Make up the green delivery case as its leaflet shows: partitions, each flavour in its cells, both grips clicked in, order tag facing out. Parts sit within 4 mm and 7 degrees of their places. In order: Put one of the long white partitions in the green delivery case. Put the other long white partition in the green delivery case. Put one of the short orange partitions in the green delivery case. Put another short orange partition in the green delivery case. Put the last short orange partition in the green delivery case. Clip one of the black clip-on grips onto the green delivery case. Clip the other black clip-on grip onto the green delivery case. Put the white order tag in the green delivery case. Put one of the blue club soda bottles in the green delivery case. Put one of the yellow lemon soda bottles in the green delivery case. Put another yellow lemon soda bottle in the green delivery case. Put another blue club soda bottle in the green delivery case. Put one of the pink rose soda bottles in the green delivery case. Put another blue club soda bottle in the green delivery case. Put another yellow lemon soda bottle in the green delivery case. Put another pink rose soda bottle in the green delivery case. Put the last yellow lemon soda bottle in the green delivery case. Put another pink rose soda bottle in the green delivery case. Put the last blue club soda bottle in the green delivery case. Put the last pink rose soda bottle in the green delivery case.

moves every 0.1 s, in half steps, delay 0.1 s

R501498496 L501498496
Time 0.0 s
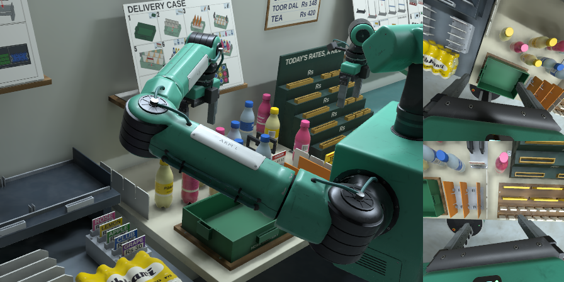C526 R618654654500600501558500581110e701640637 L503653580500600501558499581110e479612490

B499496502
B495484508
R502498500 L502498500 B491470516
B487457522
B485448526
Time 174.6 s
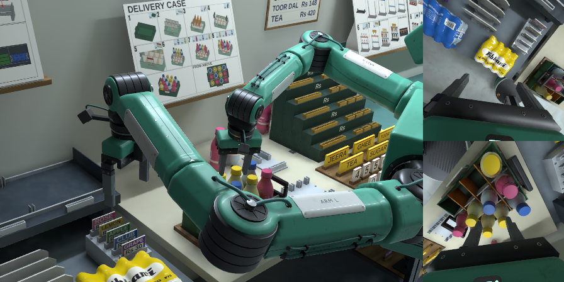C526 R527683586494598521402499479054e588612645 L468653498500600501547499588110e520622423

R494496608506500501500
R495496610506500501500
R495494612506500501500e543498542
R495496610506500501500
R494494608506500501500
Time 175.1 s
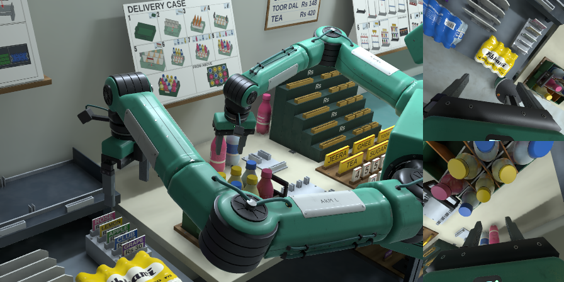C526 R525682615494596526402499479054e600612658 L468653498500600501547499588110e520622423

R494496608506500501500
R493498612507500503500
R495498610e535506527
R494496608504500501500e530504522
R495496600506500501500e523506517
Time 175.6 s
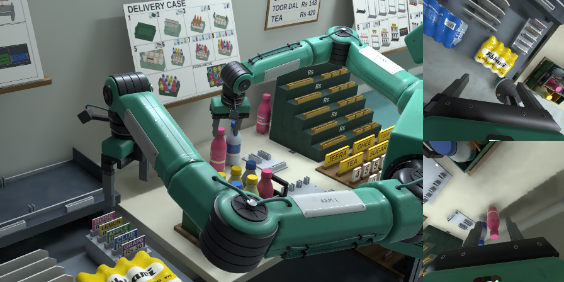C526 R523681647493595531402500478054e611614666 L468653498500600501547499588110e520622423

R496502590e518508513
R496508567504500501500
R498514543
R501512518
hold
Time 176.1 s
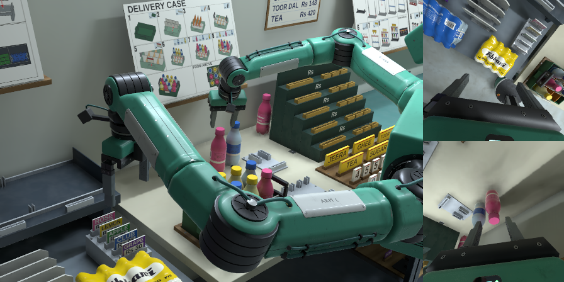C526 R522684660493594533402500479054e614616669 L468653498500600501547499588110e520622423

R502498500
hold
R502500502
R501510504
R501522508
R500530510
R500532510
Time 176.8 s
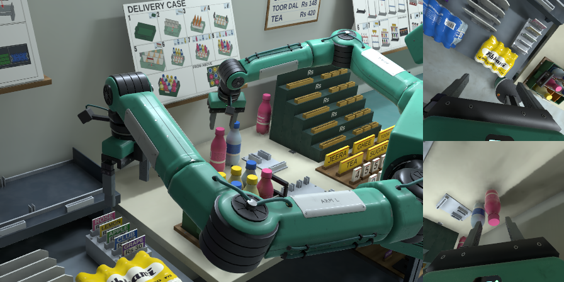C526 R522688661493594533402500479054e614618669 L468653498500600501547499588110e520622423

R500528510
R501522508
R503512506
hold
hold
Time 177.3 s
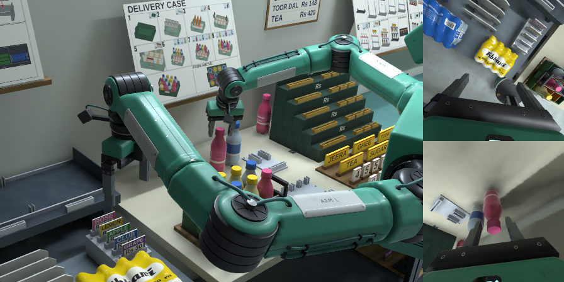C526 R522694663493594533402500478054e613621670 L468653498500600501547499588110e520622423

R502498500500502500460
R502498500500502500460
R502500500500500500460
hold
hold
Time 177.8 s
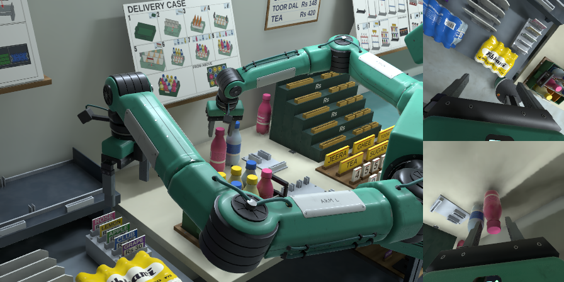C526 R521694663493594534402500479054e613621669 L468653498500600501547499588110e520622423

hold
R502498500500500502465
hold
hold
hold
R502478498
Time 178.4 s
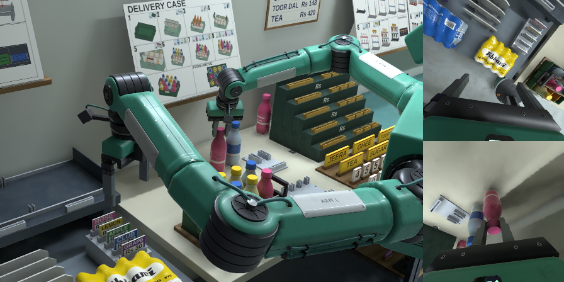C526 R521694663493594534402500479029e613621669 L468653498500600501547499588110e520622423

R505458493
R511436476e501466494
R517424455500498500500
R521420436500496500500
R523424426500494500500
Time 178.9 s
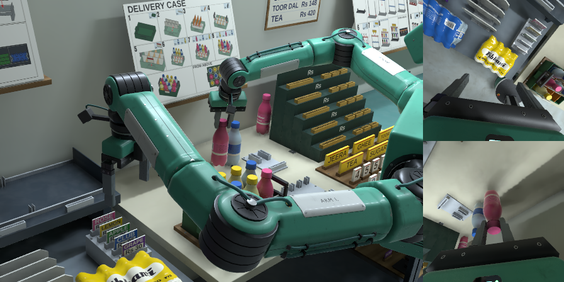C526 R523680656492594533402499478029e615613669 L468653498500600501547499588110e520622423

R522428420500494500500
R522430418500494500500e491460481
R520432416500492500500e486458476
R519436414500492502500e484462474
R518440408500492502500e479466471
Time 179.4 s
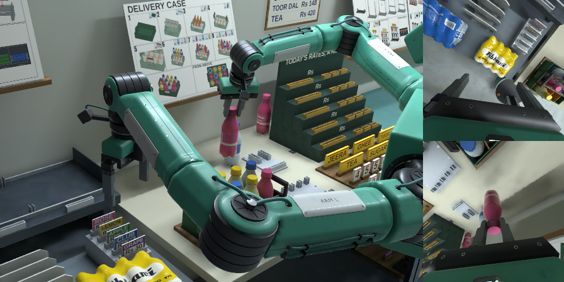C526 R528662635490594533404500472029e613602664 L468653498500600501547499588110e520622423

R520444406500492500500e475466467
R520452404500492500500e470468464
R521462402500492500500e470470460
R525470399500492500500e467474458
R527476399500492500500e467476456
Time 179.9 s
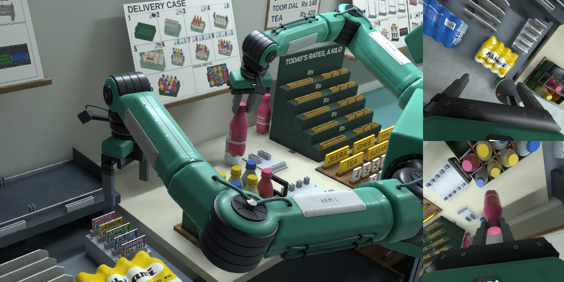C526 R533650608487594532406499465029e606593654 L468653498500600501547499588110e520622423

R531482398500492500500e465478455
R533490398500494500500e462482451
R531500398498494500500e460486448
R527510401498494500500e457490444
R520528406500492500500e452500441
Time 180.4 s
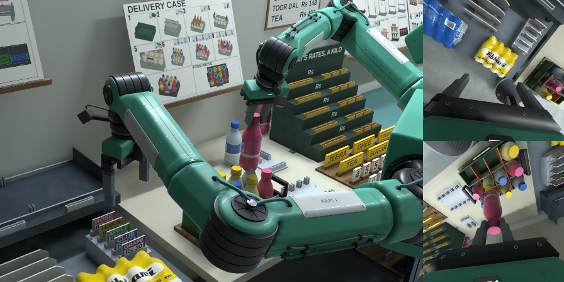C526 R540648580485594531409499459029e596588640 L468653497500600501547499588110e520622423

R512548417500494500500e449514443
R502566437500496500500e450528453
R497570456500496500500e458534464
R498560476e470530478
R500544490e480524491
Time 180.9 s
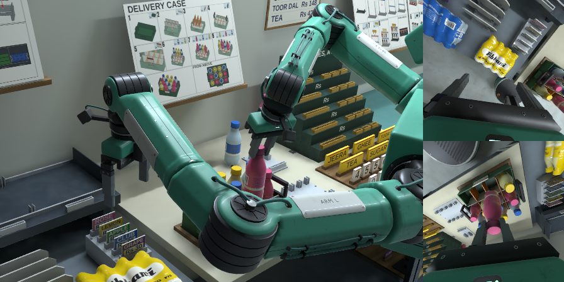C526 R541664562484594530411499454029e585594629 L468653497500600501547499588110e520622424

R502522498e489514496
hold
hold
hold
R504506501498500500500
R507518503
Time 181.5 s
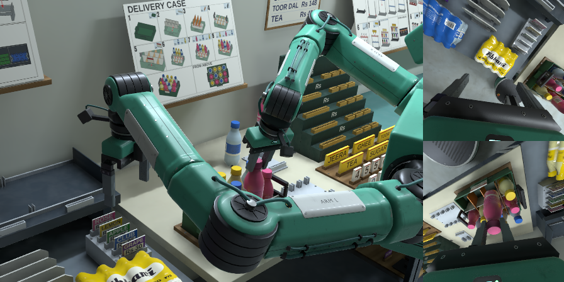C526 R540668562484594530411499454029e584596629 L468653497500600501547499588110e520622423

R505526503
R502528502
R502536500
R504542499
R504548499
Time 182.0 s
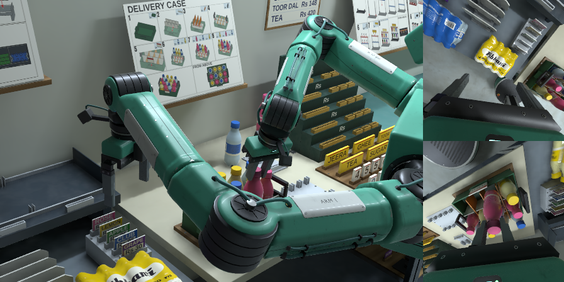C526 R540677562484594529411499454029e581601629 L468653497500600501547499588110e520622423

R504550499e488526498
R502548500e487526496
R504540499e490524498
R504528499e492520499
R504518501e494516499
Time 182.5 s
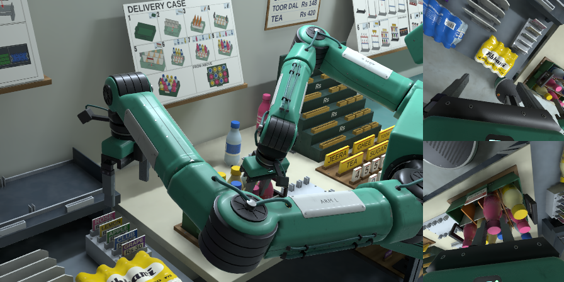C526 R541690562484594529411499454029e578608628 L468653498500600501547499588110e520622423

R502508502e498506500
Re500500500
hold
hold
R502498500498500500517
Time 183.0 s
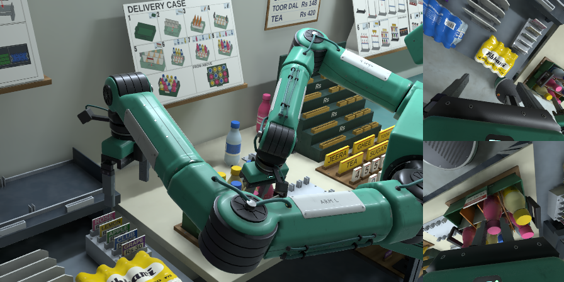C526 R540692562484594529411499454029e578608628 L468653497500600501547499588110e520622423

hold
R504498501500500500500
hold
R502496502
R502476502
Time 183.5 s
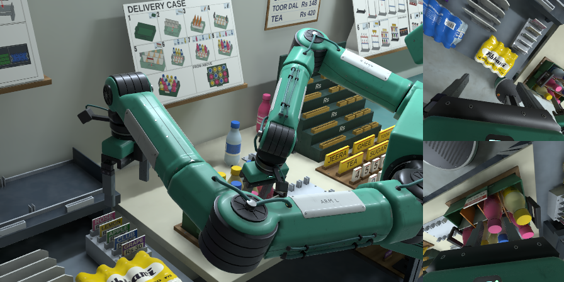C526 R541692562484594529411499454046e578608628 L468653498500600501547499588110e520622423

R503458504500500500508
R504456514
R503464530502498502500
R501478559502496502500
R503490585502496502500e544488562
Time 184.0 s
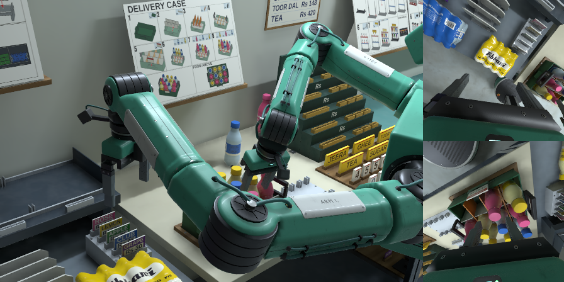C526 R541683566483594530412499453054e583604634 L468653497500600501547499588110e520622423

R504496605502494502500
R503496611504492501500
R501496613504492501500
R499496611505492503500
R499496613505492503500e571504566
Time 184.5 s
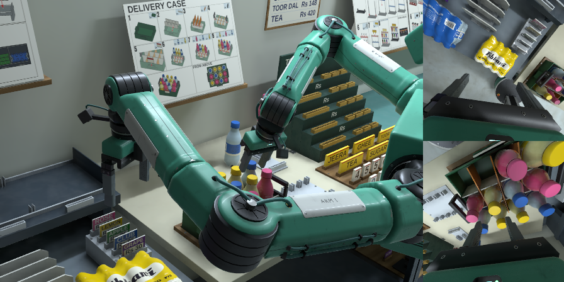C526 R540682598479593531415499447054e600604655 L468653498500600501547499588110e520622423

R499496613505492503500e572504560
R499494613504492501500e574508558
R501496611504492501500e570512550
R499496613505492503500e572514546
R499496613505492503500e571514542
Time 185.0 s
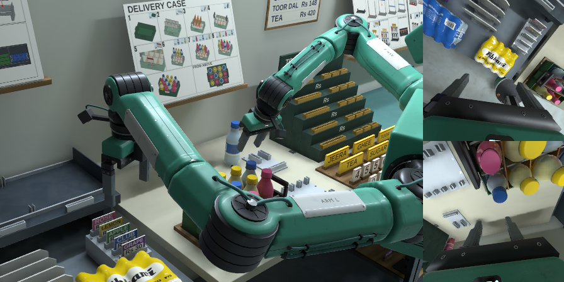C526 R540682625476591533419499441054e620606669 L468653498500600501547499588110e520622423

R499496611505492503500
R499496611505492503500
R499498611505492503500
R499498611505494503500e554516522
R498498606503494504500e543514516
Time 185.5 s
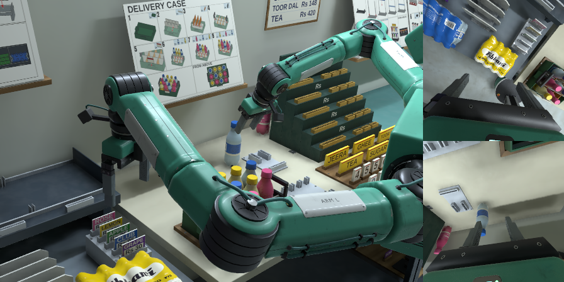C526 R539681655471589534424500435054e638610677 L468653498500600501547499588110e520622423

R496500594503494504500
R494508570
R494514543
R497510521
hold
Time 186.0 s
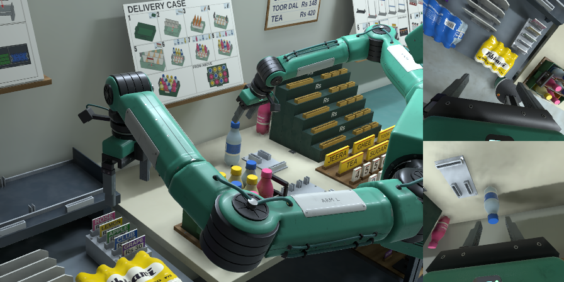C526 R538684675468588534426500433054e643614680 L468653498500600501547499588110e520622423

hold
hold
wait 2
R502498498
R501498496
hold
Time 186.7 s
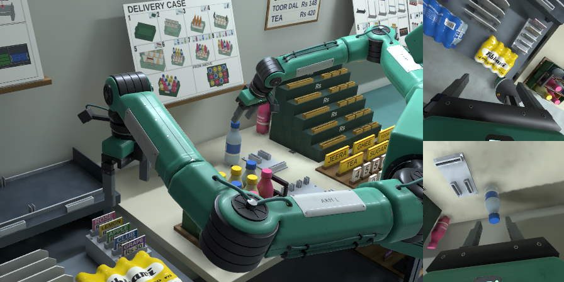C526 R538684675468588535426500433054e643614680 L468653498500600501547499588110e520622423

hold
hold
R497512505
R494524511
R490530514
